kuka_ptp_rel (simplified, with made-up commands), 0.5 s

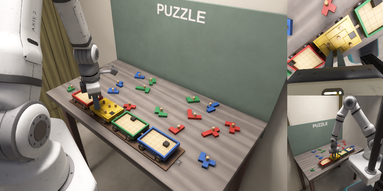R joints -48 31 132 0 17 64, 316 285 57, 0 0 -100, -28 -96 0, 11. Torso joints 434. Base. Camera 115 -399 589, 43 69 -58, 84 -55 -3

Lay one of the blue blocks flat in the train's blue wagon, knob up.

PTP_REL {A1 0.00, A2 -1.94, A3 0.21, A4 0.01, A5 1.71, A6 -0.27}
GRIP(16.0)
